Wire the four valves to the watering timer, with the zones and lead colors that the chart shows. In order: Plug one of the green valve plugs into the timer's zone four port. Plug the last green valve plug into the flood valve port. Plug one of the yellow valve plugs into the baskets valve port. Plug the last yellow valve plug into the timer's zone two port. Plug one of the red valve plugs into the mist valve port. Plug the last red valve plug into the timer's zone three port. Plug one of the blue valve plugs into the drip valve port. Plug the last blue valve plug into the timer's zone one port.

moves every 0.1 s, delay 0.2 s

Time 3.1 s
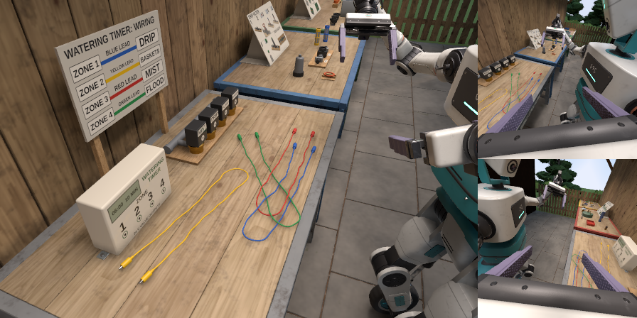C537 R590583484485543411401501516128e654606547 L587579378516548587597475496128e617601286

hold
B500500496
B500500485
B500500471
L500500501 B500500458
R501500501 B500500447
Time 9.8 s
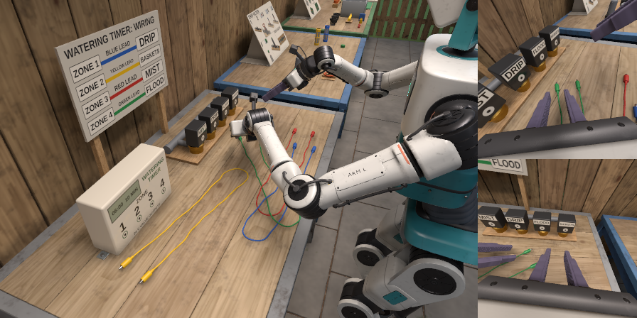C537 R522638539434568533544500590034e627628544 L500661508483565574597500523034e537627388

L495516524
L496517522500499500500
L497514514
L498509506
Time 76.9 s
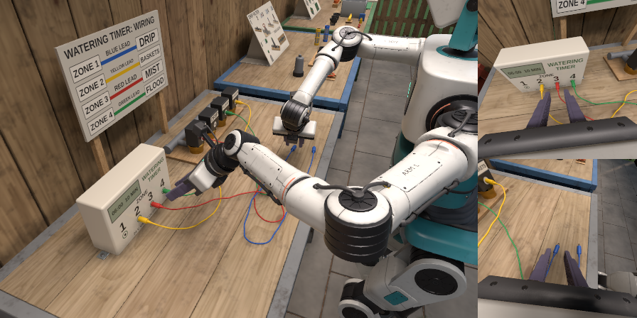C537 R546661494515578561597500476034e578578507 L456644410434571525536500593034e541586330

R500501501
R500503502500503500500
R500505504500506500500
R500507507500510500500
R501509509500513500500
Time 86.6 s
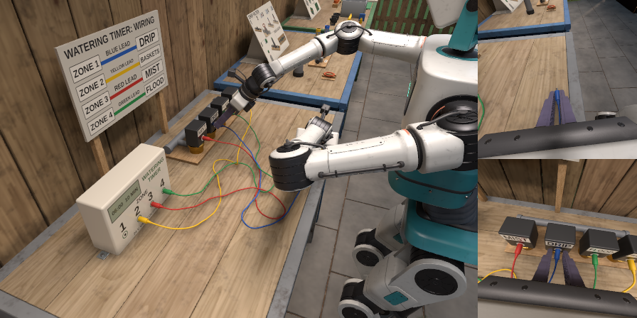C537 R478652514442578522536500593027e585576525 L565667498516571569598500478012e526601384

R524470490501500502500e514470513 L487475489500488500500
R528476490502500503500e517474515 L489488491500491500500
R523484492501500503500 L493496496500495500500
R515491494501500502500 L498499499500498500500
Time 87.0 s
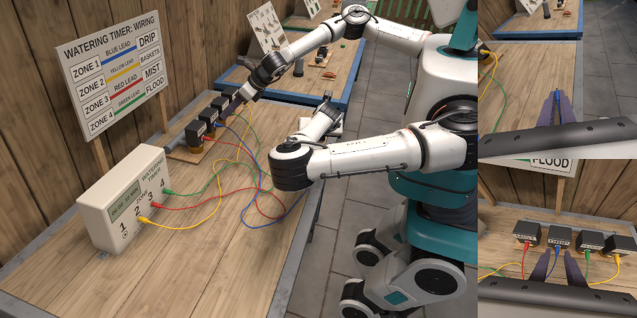C537 R487640510440576523535500594034e591564531 L561655494504571570600500494012e525600379

R507496497
R502499500
hold
hold
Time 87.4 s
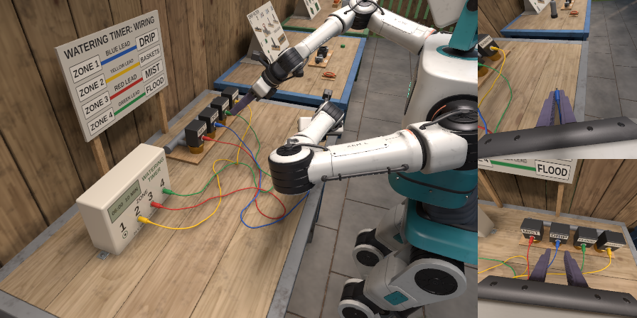C537 R493636508437574524535500594034e594561533 L559655493502571571600500498012e525600378

hold
L494499494500498500500
L486498487500496500500
L476497478500493500500
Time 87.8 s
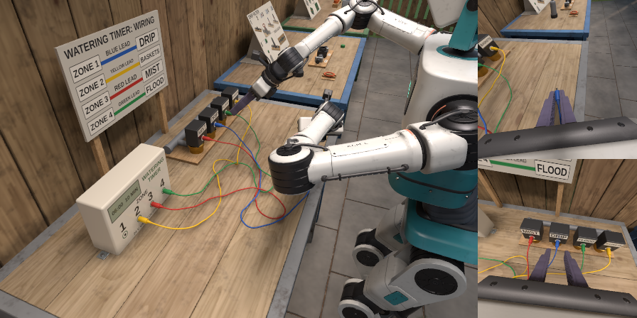C537 R493636508438574524535500594034e594561532 L558654492501571571600500499012e525600377

L468496470500490500500e502492463
L462495465500488500500e504488458
L460495463500488500500
L459495462499488500500
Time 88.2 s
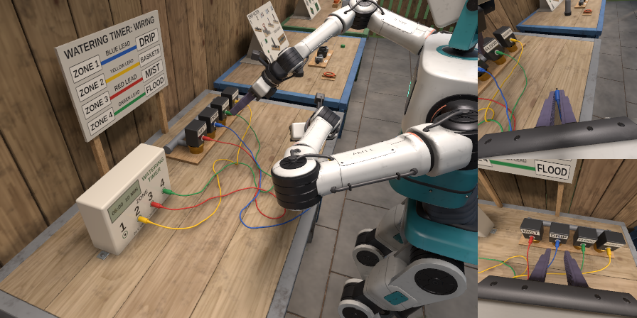C537 R493636508438575523535500594034e594561532 L545653480491571570599500513012e527597362

L460495462499488500500
L459495462500487500500
L460496462500487500500e517490463
L460497462500488500500e517487469
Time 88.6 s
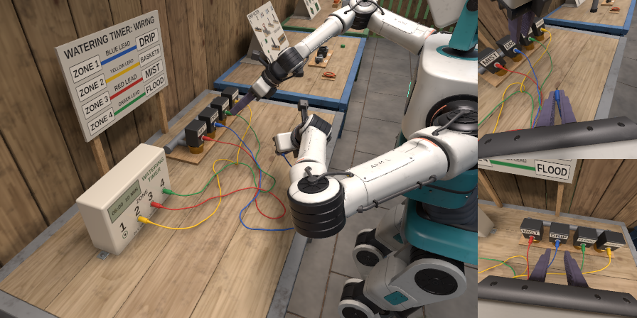C537 R493636508438575523535500594034e594561533 L527650462478571567595500532012e533594343

L459497462499488500500
L459498461499488500500
L459499461500488500500
L459500461500488501500
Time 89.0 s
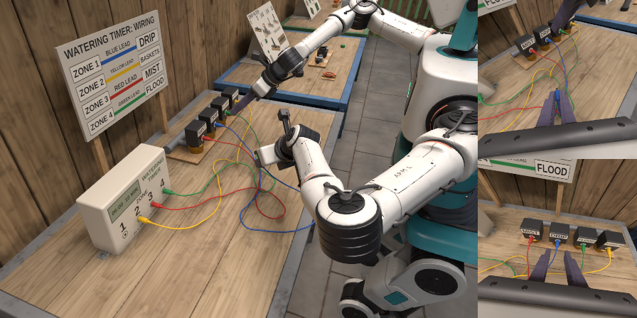C537 R493636508438575524535500594034e594561533 L509649445466571562587500549012e541589330

L460501461500488501500
L460502461500489500500
L460502461500489500500
L460503461499489500500
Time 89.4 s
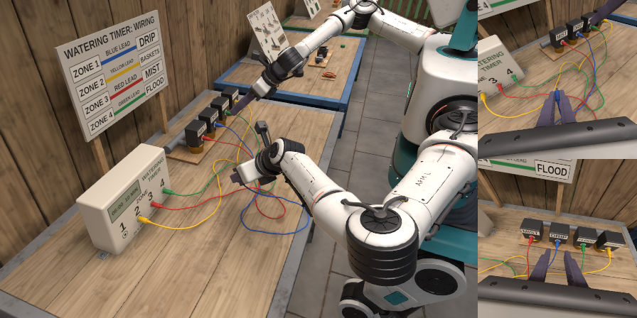C537 R493636508438575524535500594034e594561533 L491649427455571555577500563012e549588322

L461504461499489500500
L461504461500489500500
L460505461500489501500e503496496
L460505460500489501500
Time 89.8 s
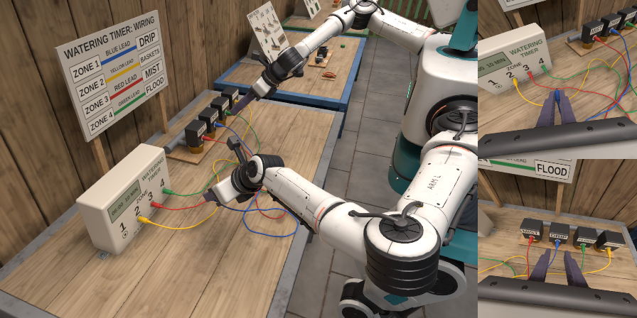C537 R493636508438575524535500594034e594561533 L474651410447571546566499575012e553587319

L460504461500489500500
L460506462499489500500
L460508465499489501500
L459513475500488501500
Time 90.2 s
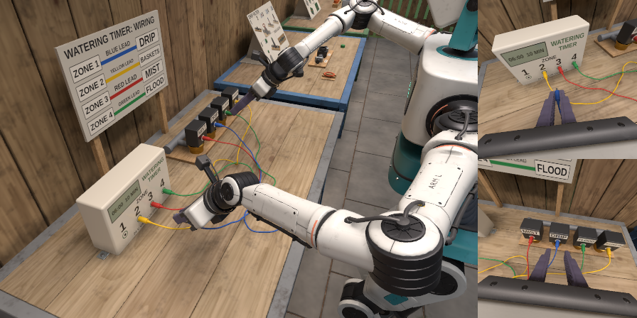C537 R493636508438574524535500594034e594561532 L456653392440571537552500585012e552587319

L460517486500488500500
R500500500 L469516496499491500500
L480511502499494501500
L491505503
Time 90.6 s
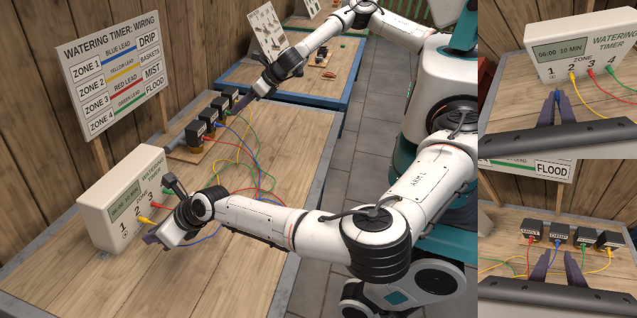C537 R493636508438575524535500594034e594561532 L440660384435571527538500592012e544590327

hold
L500500501
hold
hold
hold
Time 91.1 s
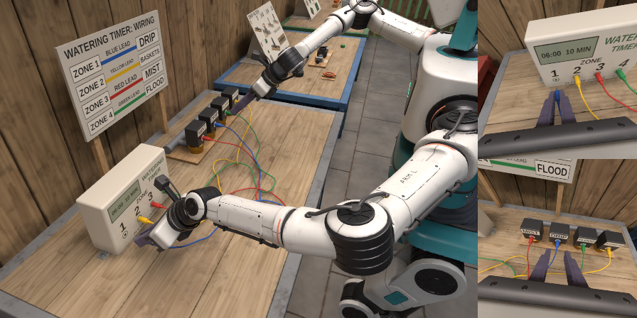C537 R493636508438575524535500594034e594561532 L438661385434571525536500593012e542591329

L493500503
L485500506e490499513
L484499507
L487499506
L489500504
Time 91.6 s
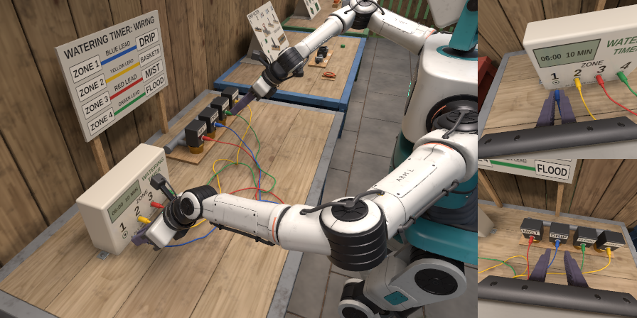C537 R493636508438574524535500594034e594561532 L433661387434571525536500593012e539591333

L490500503
L490500504
L489500504
L492500503
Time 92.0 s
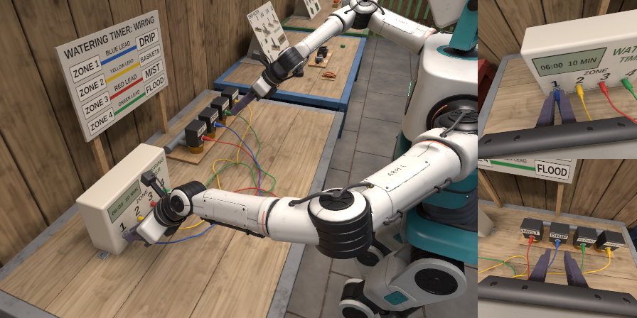C537 R493636508437574524535500594034e594561532 L430661388435572525536500593013e536592337

L497499501
L500499500
L502499500
L502499500
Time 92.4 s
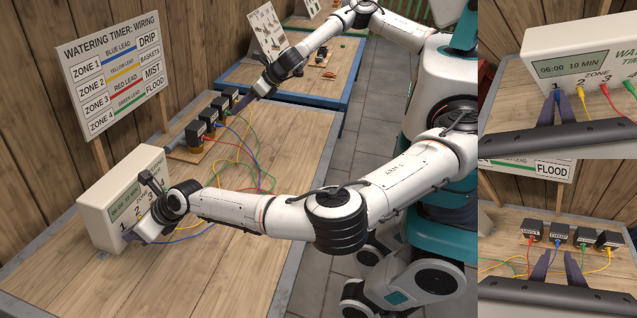C537 R493636508438575524535500594034e594561532 L429661388435572525536500593013e536592337

hold
hold
L502499500501500500514
L502499500501500500512
hold
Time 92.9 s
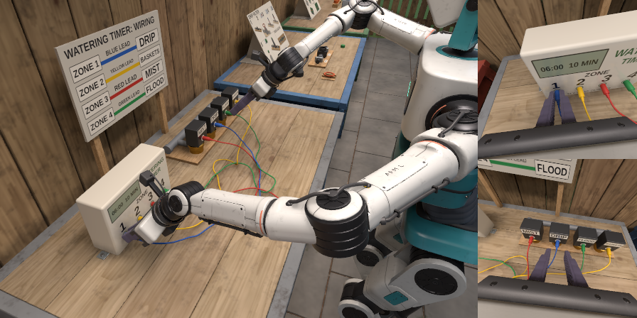C537 R493636508438575524535500594034e594561532 L429661388434571525536500593013e537592337

hold
hold
hold
L501497499500500500510
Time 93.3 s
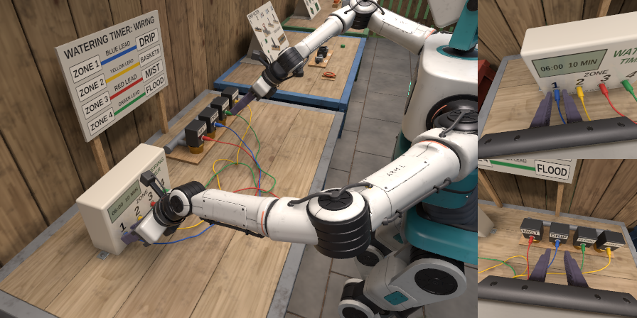C537 R493636508438574524535500594034e594561532 L429661388434571525536500593025e537592336

L503491498
L508483497
L515474495
L523469491500500500540
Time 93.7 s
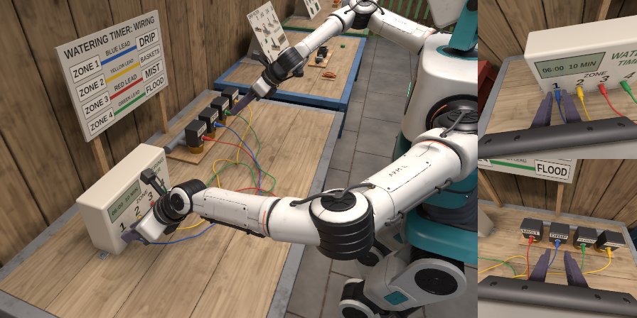C537 R493636508438575524535500594034e594561532 L431657388434571525536500593026e539590334

L531471488500500499540
L534475486500500499525
L534479486
L528483489
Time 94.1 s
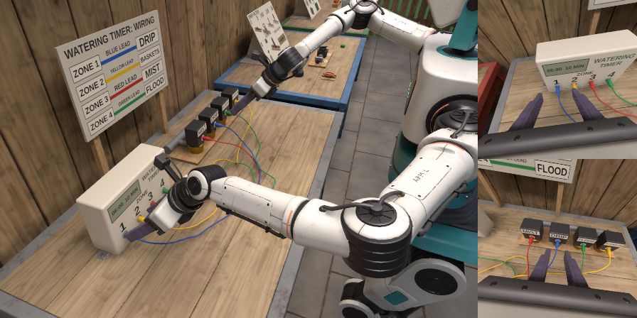C537 R493636508438575523535500594034e594561532 L444644383434571525535500594080e549586322

L520489493
L512495496
hold
hold
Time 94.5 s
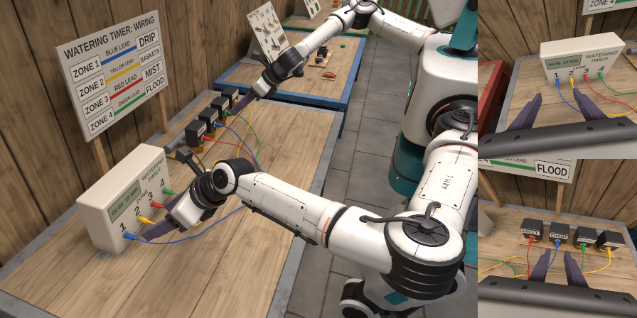C537 R493636508438575524535500594034e594561532 L453639379434571525535500594080e556584316

hold
hold
hold
hold
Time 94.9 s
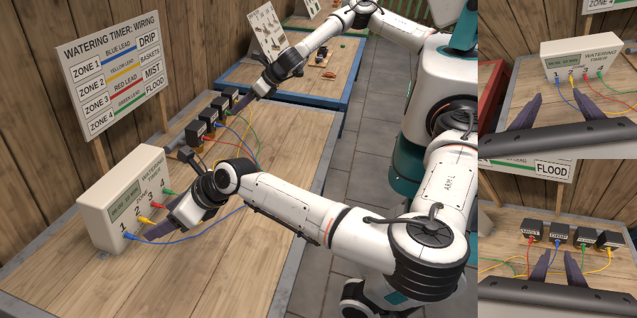C537 R493636508438575524535500594034e594561532 L453639379434571525535500593080e556584316

hold
hold
hold
hold
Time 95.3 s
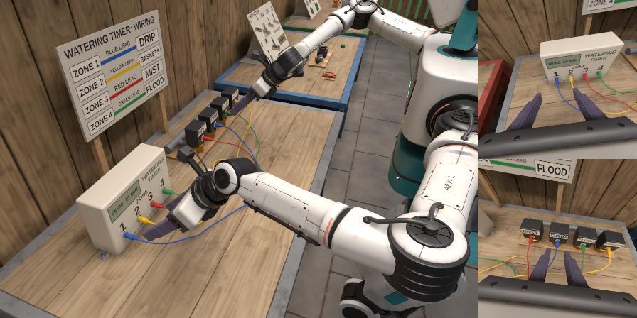C537 R493636508438575524535500594034e594561532 L453639379434571525535500593080e556584316

hold
hold
hold
hold
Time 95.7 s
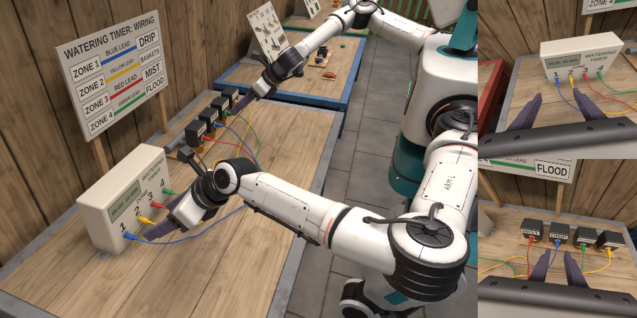C537 R493636508438575524535500594034e594561532 L453639379434571525535500593080e556584316

done
